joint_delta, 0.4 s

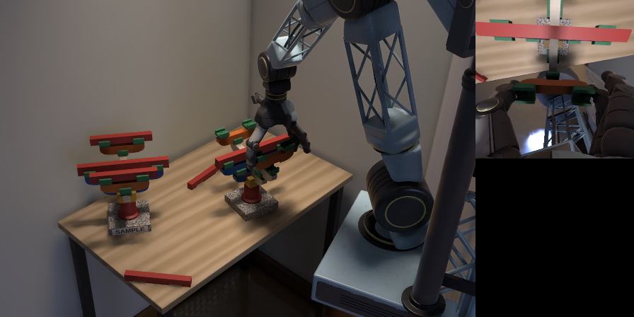R joints -26 14 -56 133 16 42 79, 453 -187 253, -1 -1 -100, -51 -86 1, 127, tips 0 -77 176, 30 94 176, 0 73 178, -30 98 175. Torso joints 469. Camera -102 1186 1226, 36 -74 -56, -89 -45 1

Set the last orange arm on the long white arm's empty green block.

R516514515502527489479485t500525503i500500500m500460500r500498501
